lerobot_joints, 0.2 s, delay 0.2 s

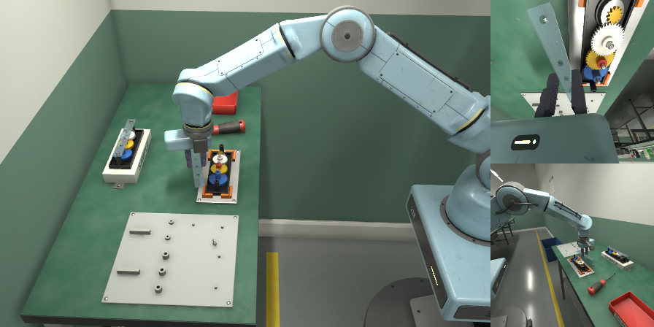R joints 21 56 23 69 -41 70 -118, 695 -110 60, 1 0 -100, -98 -21 -1, 21. Torso joints 438. Base. Camera 555 698 741, 3 -76 -65, -100 -4 0
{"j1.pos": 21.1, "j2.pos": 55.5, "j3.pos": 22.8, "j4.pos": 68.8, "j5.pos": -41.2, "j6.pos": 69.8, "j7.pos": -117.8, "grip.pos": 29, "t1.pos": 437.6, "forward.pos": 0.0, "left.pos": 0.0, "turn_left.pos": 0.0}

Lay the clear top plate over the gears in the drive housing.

{"j1.pos": 25.0, "j2.pos": 48.3, "j3.pos": 22.0, "j4.pos": 82.3, "j5.pos": -37.6, "j6.pos": 62.4, "j7.pos": -104.8, "grip.pos": 0, "t1.pos": 437.6, "forward.pos": 0.0, "left.pos": 0.0, "turn_left.pos": 0.0}
